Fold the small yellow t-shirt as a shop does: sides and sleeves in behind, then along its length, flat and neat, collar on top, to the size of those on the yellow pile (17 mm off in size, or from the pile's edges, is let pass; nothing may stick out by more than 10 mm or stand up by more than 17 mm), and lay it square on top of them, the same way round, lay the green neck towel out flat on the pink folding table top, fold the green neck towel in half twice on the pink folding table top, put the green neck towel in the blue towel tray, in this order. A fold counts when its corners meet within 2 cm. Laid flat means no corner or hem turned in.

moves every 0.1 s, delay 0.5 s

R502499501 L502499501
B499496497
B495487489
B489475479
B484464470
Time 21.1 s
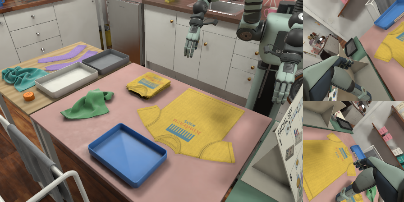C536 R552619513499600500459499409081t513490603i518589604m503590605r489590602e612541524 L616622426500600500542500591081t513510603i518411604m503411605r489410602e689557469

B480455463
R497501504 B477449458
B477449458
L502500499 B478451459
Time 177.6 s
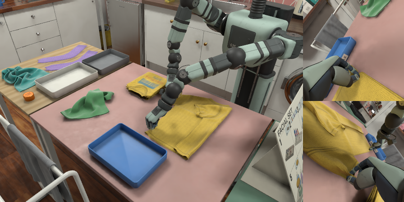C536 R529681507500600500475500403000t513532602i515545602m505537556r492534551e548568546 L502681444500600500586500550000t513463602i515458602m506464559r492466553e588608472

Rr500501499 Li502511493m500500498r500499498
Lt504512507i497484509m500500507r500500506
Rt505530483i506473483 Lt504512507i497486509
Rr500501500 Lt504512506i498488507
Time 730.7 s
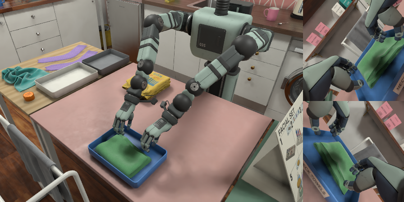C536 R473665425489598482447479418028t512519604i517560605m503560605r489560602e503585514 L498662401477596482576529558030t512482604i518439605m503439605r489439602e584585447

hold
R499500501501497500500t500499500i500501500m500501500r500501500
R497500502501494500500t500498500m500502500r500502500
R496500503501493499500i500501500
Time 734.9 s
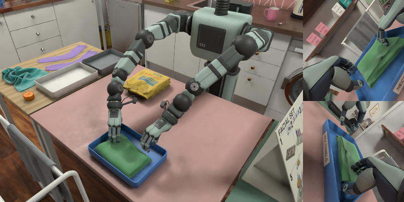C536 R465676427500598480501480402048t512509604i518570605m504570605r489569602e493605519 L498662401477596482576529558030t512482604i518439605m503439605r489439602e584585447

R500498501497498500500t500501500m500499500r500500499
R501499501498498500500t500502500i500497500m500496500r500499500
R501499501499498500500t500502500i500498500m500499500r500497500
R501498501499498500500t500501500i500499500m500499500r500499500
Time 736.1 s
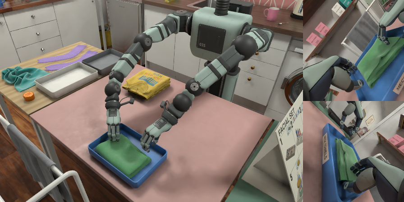C536 R464676427502595469507469405036t513515604i518564605m503564605r489562602e491610522 L498662401477596482576529558030t512482604i518439605m503439605r489439602e584585447

R502495501501500500500i500498500m500499500r500498500
R502495502m500499500r500497500
R502496502i500498500m500498500r500499500
R502497502t500502500m500499500r500499500
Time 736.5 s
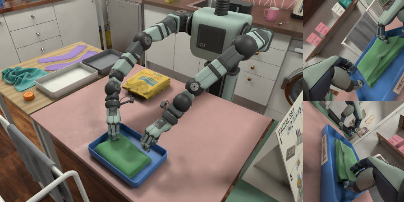C536 R465674427502595469507469405033t513517604i517562605m503563605r489558602e491609522 L498662401477596482576529558030t512482604i518439605m503439605r489439602e584585447

Rm500499500r500497500
Rm500498500r500501500
Rt500502500i500498500r500498500
Rt499500500i501500500r500502500
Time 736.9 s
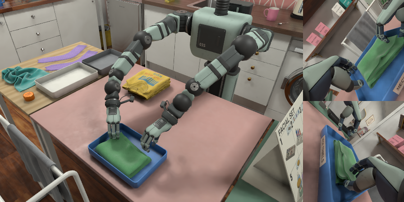C536 R465673427502595470507469405028t513520604i517559605m503561605r490557602e491607522 L498662401477596482576529558030t512482604i518439605m503439605r489439602e584585447

R502499502499500500500i500501500
R502499502497502500500i500501500r500502500
R501498503495504500500m500499500
R501497503494505500500
R501497504493506500500t500501500i500499500r500499500
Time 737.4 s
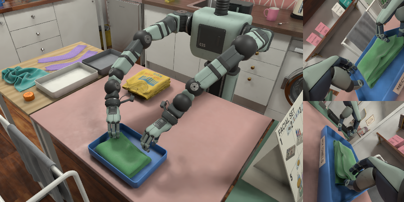C536 R465673427502595470507470405023t513522604i517557605m503558605r490556602e491607522 L498662401477596482576529558030t512482604i518439605m503439605r489439602e584585447

R501498503492506500500r500499500
R501498503492506500500
R501499504491507501500i500499500m500499500
R501498503491507501500t500501500i500499500
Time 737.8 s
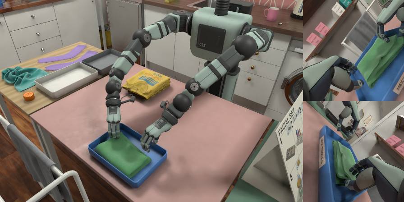C536 R464672427501594465503465407024t512521604i518558605m503557605r490557602e489604523 L498662401477596482576529558030t512482604i518439605m503439605r489439602e584585447

R501499503492507501500t500504499i500497499r500496500e495507506
R501499503492507501500t500501500i500499500m500499500r500499500
R501499503492506502500t500502500i500499500r500497500
R502500503492506502500t500503500i500498500m500499500r500496500
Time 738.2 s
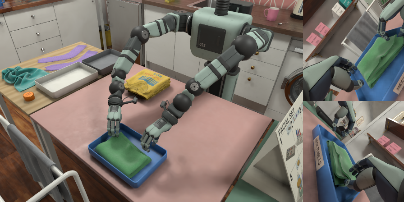C536 R464672427498589455496455411022t512522604i518557605m503557605r490557602e488602525 L498662401477596482576529558030t512482604i518439605m503439605r489439602e584585447

R502500503493506501500t500499500i500501500r500499500
R502499503493505502500t500504499i500498499m500498499r500497500
R502500502494505502500t500500501i500499500m500499500r500501500
R502500503495505501500t500501500i500499500r500499500
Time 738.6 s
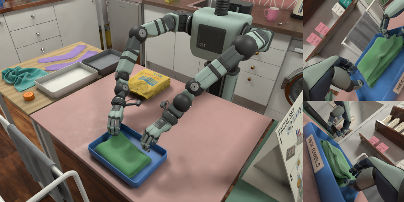C536 R464671428492583445487444418019t513524604i518555605m504556605r490554602e485603527 L498663401477596482576529558030t512482604i518439605m503439605r489439602e584585447

R502499502495504501500t500504499i500498500m500499500r500498500
R501499502496503501500t500501500i500499500m500498500r500501500
Rt500502500i500500501m500499500r500498500
Rt500504499i500499500r500498500
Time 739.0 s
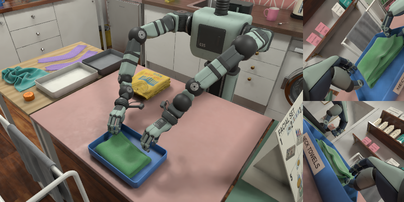C536 R464671429484576437482435426017t513525604i518554605m504555605r490552602e485605528 L498662401477596482576529558030t512482604i518439605m503439605r489439602e584585447

R501499501500500501500t500499500i500501500r500500499
Ri500499500m500499500r500502500
hold
hold
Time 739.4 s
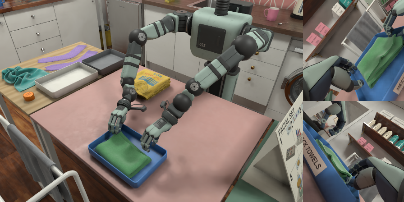C536 R464672429479571433478429433012t513528604i518552605m504553605r490551602e485608528 L498662401477596482576529558030t512482604i518439605m503439605r489439602e584585447

hold
R501499500
hold
R501499500
hold
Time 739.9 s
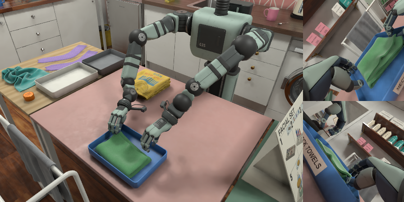C536 R464672429478571433479429433012t512527604i518552605m504552605r490552602e485608528 L498662401477596482576529558030t512482604i518439605m503439605r489439602e584585447

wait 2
Rt500501500i500499500m500499500r500499500
Rt500502500i500498500r500496500
R501499502t501505499i500496499r500494500
R502500502499500500500t500501500i500499500m500499500r500499500
Rt500502500i500498500r500498500
Rt500504499i500497499m500498500r500497500
R501499501t500505499i500496499
Rt500505499m500498500r500497500
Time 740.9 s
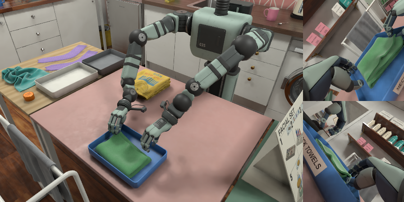C536 R464672429478571433479429433009t513529604i518550605m504551605r489549602e485608528 L498662401477596482576529558030t512482604i518439605m503439605r489439602e584585447

R501500502i500497499r500498500
R501500502499500501500m500498499
Rt501503499i500496499r500498500
R502499501
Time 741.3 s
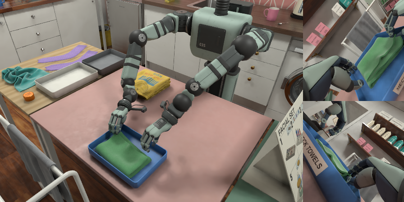C536 R464672429478570432479429433004t513532603i518547605m504549605r489546602e485608528 L498662401477596482576529558030t512482604i518439605m503439605r489439602e584585447

hold
hold
Rt500504499
hold
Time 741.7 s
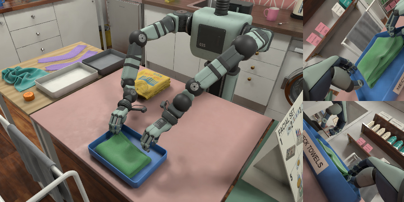C536 R464672430478569432479428434002t513533603i518547605m504548604r489544602e485609528 L498662401477596482576529558030t512482604i518439605m503439605r489439602e584585447

hold
R501498501m500499500
R501497500
R501496500
R501495499i499496499
R501495499
R501495500r500499500
R502495500
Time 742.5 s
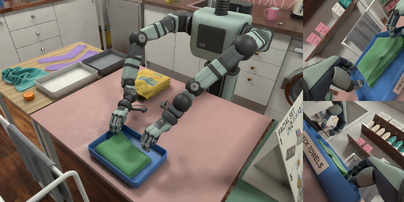C536 R464672430478569432479428434001t513533604i518547605m504547604r489543602e485609528 L498662401477596482576529558030t512482604i518439605m503439605r489439602e584585447

R501495500
R501496500
R501497500
hold
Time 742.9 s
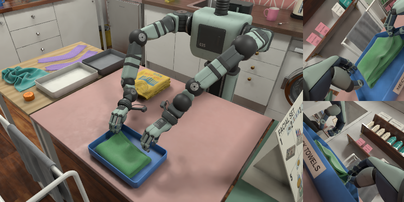C536 R464670429478569431479428434001t513533604i517547605m504546604r489543602e485608528 L498662401477596482576529558030t512482604i518439605m503439605r489439602e584585447

hold
hold
R500498502t501505498
R499499504
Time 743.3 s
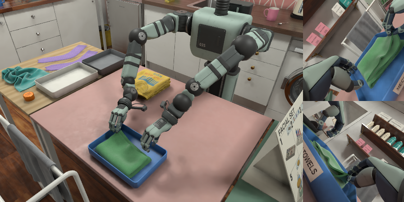C536 R464669428478569432479428434001t512533604i517547605m504546604r489542602e485607528 L498662401477596482576529558030t512482604i518439605m503439605r489439602e584585447

R498499504
R498499504
hold
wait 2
L496498505499502502500t500503500i500498500m500498500r500498500
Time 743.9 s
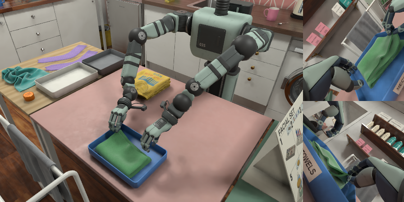C536 R464669429478569432479428434001t513533604i517547605m504546604r489542602e485606528 L498662401477596482576529558030t512482604i518439605m503439605r489439602e584585447

L490498509497504504500t500502500
L485499513496505506500t500505500i500495500m500495500r500495500
L483499515496506507500t500501500i500499500m500499500r500498500
L480499516496507507500t501504500i500496500m500496500r500496500
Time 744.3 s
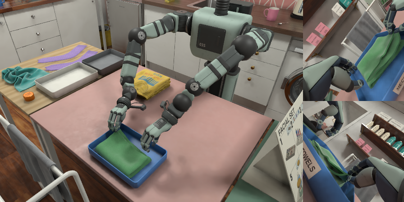C536 R463669430478569432479428434001t513533603i517547605m504546604r489542602e485606529 L498662401477596482576529558030t512482604i518439605m503439605r489439602e584585447

L477499516495508508500t501502500i500499500m500499500r500499500
L476500517495508508500t500505500i500496500m500495500r500496500
L475501518496508509500t500501500i500499500m500499500r500499500
L475504517496507509500t500504500i500496500m500496500r500496500
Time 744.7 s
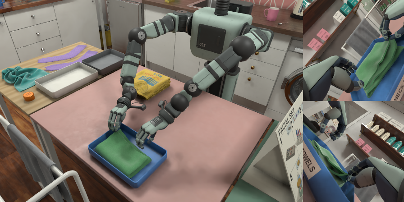C536 R463669430478569432479428434001t513533603i517547605m504546604r489542602e485606529 L491662405468593480578538550037t512485604i518436605m503436605r489435602e582587448

L477509515496506508500t500506500i500494500m500494500r500494500
L485514510498504505500t500508500i500492500m500492500r500492500
L493515505
L499509502t500504500
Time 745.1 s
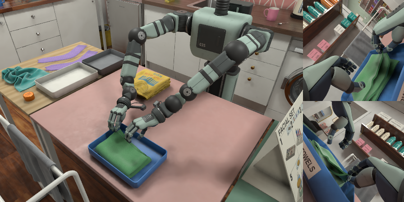C536 R463669430478569432479428434001t513533603i517547605m504546604r489542602e485606529 L480662412455586478578550538043t513488604i518433605m503433605r489433602e577594450

hold
Lr500499500
hold
hold
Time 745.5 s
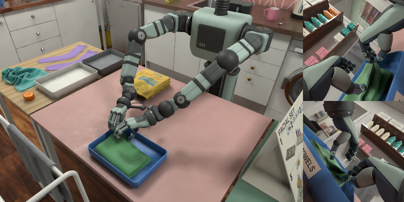C536 R463669430478569432479428434001t513533603i517547605m504546604r489542602e485606529 L472668417447582478576557531057t512495604i518426605m503426605r489425602e573605454

hold
L502499500
hold
L502499500
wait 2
L502503501
L502506501
L501507501
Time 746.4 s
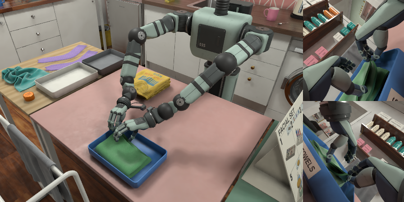C536 R463669430478569431479428434001t513533603i517547605m504546604r489542602e485606529 L472668416447582478576557531060t512497604i518425605m503425605r489424602e573606454

L501507500
L501504500
L502501501
hold
hold
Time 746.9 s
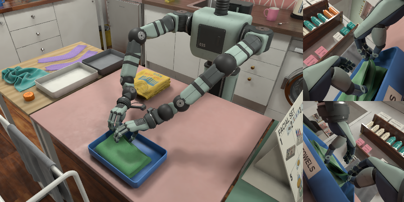C536 R463669430478569432479428434001t513533603i517547605m504546604r489542602e485606529 L472670416447582478576557531060t512497604i518425605m503425605r489424602e572608455

R500495499
R500490498
R500488497
R500489498
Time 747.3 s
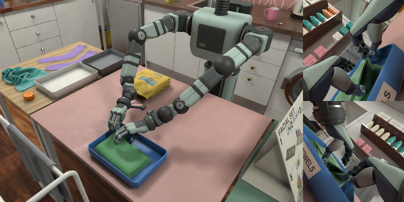C536 R463669430478569431479428434001t513533603i517547605m504546604r489542602e485606529 L472672416447582478576557531059t512497604i518425605m503425605r489424602e572610455

R501493499
hold
hold
Lt501501501
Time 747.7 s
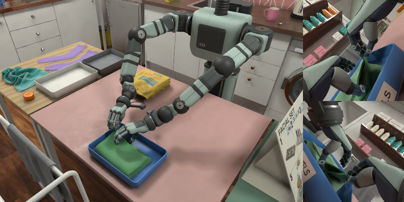C536 R463666429478569431479428434001t513533603i517547605m504546604r489542602e485605529 L472672416447582478576557531059t512497604i518425605m503425605r489424602e572610455

hold
R503500502
R505503504501500499500
R506505506502500499500
R507505506502501500500 Lt500501499
R506504504502502500500
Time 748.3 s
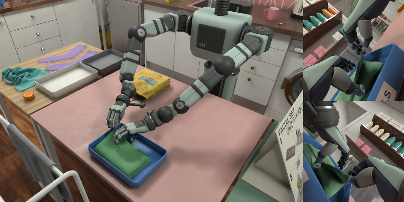C536 R463664428478569431479428434001t513533603i517547605m504546604r489542602e484603529 L472672416447582478576557531059t513497605i518425605m503425605r489424602e572610455

hold
R502499501
Lt500502500
hold
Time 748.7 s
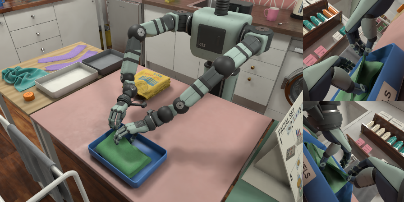C536 R465667430478571433478430432001t513533603i517547605m504546604r489542602e484602529 L472672416447582478576557531059t513496605i518425605m503425605r489424602e572610455

hold
L504493502
L506486503500500499500t500501500
L511479501501498497500
L517476498503495494500t500499500i500501500m500502500r500501500
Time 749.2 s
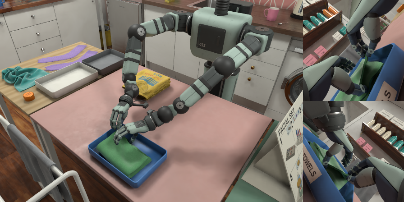C536 R465667431478572434477430432001t513533603i517547605m504546604r489542602e484602529 L472672416447582478576557531060t513497604i518425605m503425605r489424602e572610455

L522479490504493492500t500498500m500501500r500504500
L524486483504493491500t500497500r500506500
L526493480504492491500i500502500m500503500r500502500
L526498481504492492500t500495500i500505500m500505500r500503500
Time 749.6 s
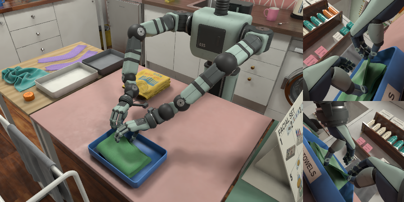C536 R465667431478572434477430432001t513533603i517547605m504546604r489542602e484602529 L473669417448583478577556532061t513498605i518425605m503425605r489424602e573606454

L525499483505493493500t500495500e510495493
L525499482504493493500t500497500i500501500m501500500r500503500
L523500484504493494500i500501500m500501500r500501500
L519501488503495495500t500498500i500502500m500502500r500501500
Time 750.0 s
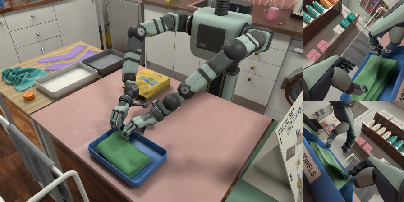C536 R465667431478572434477430432001t513533603i517547605m504546604r489542602e484602529 L483662411461589479579545543058t513496605i518426605m503426605r489428602e577591451

L512500493502497497500t500497500i500502500m500502500r500501500
L505499498t500499500i500501500
Lt500498500i500502500m500501500
Lt500499500i500501500
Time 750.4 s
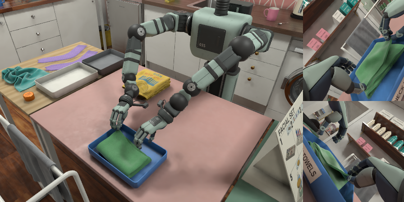C536 R466667431478572434477430432001t513533603i517547605m504546604r489542602e484602529 L495662402474595481577532556050t513492605i518429605m503429605r489431602e583586447

hold
hold
L500499502
hold
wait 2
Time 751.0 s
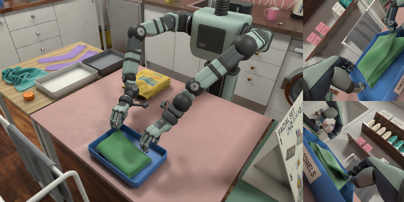C536 R465667431478572434477430432001t513533603i517547605m504546604r489542602e484602529 L498662400477596483576529558045t513489605i518432605m503432605r489431602e584585447

R502505502501500500500
R503510503502500499500
R503512503503500499500
R503511503503500499500
R502507503502500499500
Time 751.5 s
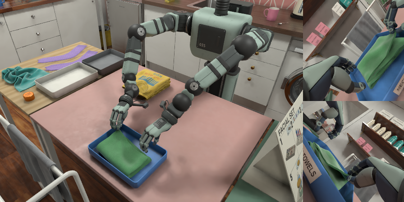C536 R465667431478572434477430432001t513533603i517547605m504546604r489542602e484602529 L498662401477596483576529558044t513489605i518432605m503432605r489431602e583585447

hold
hold
hold
Rt501504499r500501500
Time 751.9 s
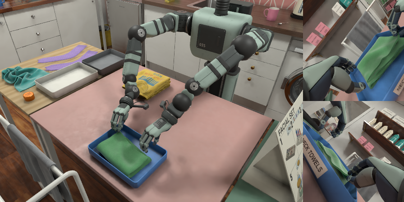C536 R466672431478574437476433430001t513533603i517547605m504546604r489542602e485604528 L498662401477596483576529558044t513489605i518432605m503432605r489431602e583585447

R501498500t501500500i500499500m500501501r500504500
R501497500501500500500t500496501i500503500m500504501r500507500
Rt500496501m500503501r500507500
R501498501501500500500t500493501i500506500m500505501r500507500
R501498501t500497500i500502500m500501500r500503500
R501497500501500499500t500495500i500504500m500504500r500505500
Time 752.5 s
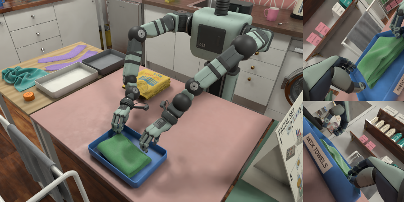C536 R466673432479575438476434429001t513533604i517547605m504547604r489543602e485604528 L498662401477596483576529558044t513489605i518432605m503432605r489431602e584585447

R501497501502500499500t500499500i500501500m500501500r500502500
R500497502502500500500t500496500i500504500m500504500r500505500
R501496502502500500500t500499500i500502500m500502500r500502500
R502497502503500499500t500496500i500504500m500504500r500504500
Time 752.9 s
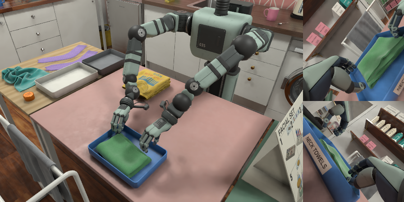C536 R466672432479576439476435428010t513528605i517551605m504551605r489550602e485603528 L498662401477596483576529558044t513489605i518432605m503432605r489431602e584585447

Rt500499500i500501500m500501500r500501500
R501497501502500499500t500497500i500503500m500503500r500503500
R501497501502500499500
hold
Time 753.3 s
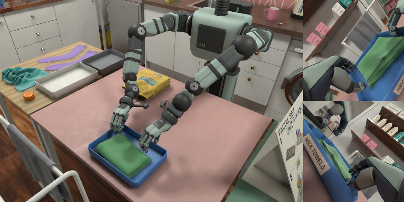C536 R466671432480578441475438426017t512524604i517554605m504554605r489555602e484600529 L498662401477596483576529558044t513489605i518432605m503432605r489431602e584585447

hold
hold
R500494501502497500500t500497500i500502500m500502500r500502500
R499488501505494499500t500498500i500501500m500501500r500501500
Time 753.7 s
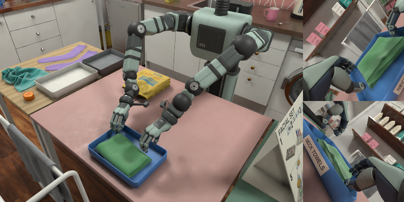C536 R466671432481580444474440424021t512523604i517556605m504556605r489557602e484599529 L498662401477596483576529558044t513489605i518432605m503432605r489431602e584585447

R497485502506493498500t500495500i500504500m500505500r500504500
R494486502506492498500t500499500i500501500m500501500r500501500
R489487502506490499500t500496500i500504500m500504500r500504500
R485489503505490499500t500499500i500501500m500501500r500501500
R482491505505490499500t500496500i500505500m500504500r500504500
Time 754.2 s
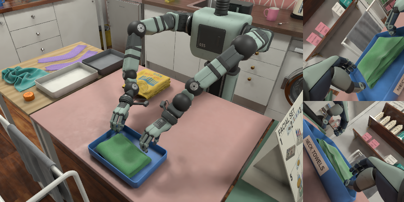C536 R466669432483582445476443421026t512520604i517558605m504558605r489559602e484595530 L498662401477596483576529558044t513489605i518432605m503432605r489431602e583585447

R480492506505490499500t501499500i500501500m500501500r500501500
R480494506504491500500t501496500i500504500m500504500r500504500
R483496506503493500500t500495500i500504500m500504500r500505500
R490498504501496500500m500504500
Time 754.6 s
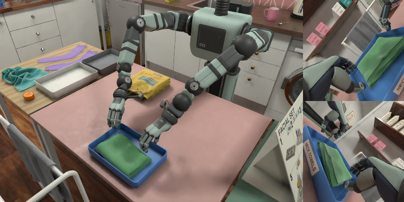C536 R464665433491587451485450415031t512518604i517561605m504561605r489561602e483592531 L498662401477596483576529558044t513489605i518432605m503432605r489431602e584585447

R497498502500498500500t500497500
hold
hold
R504488502500504500500t500499500i500501500m500501500 L503488503t500502500i500498500m500498500r500498500
